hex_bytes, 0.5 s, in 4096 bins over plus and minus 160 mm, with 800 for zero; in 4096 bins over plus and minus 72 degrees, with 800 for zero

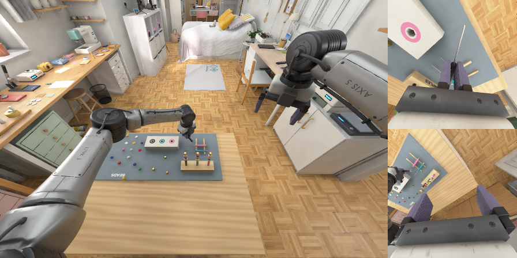R 256 270 308, 0 100 0, 85 0 -53, 94. L -42 608 491, -3 100 4, 76 0 65, 11. Base. Camera 701, 0 75 66, 100 0 0

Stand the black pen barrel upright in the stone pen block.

8008008008008008000008FF6887557B68E2A11FFF800800800
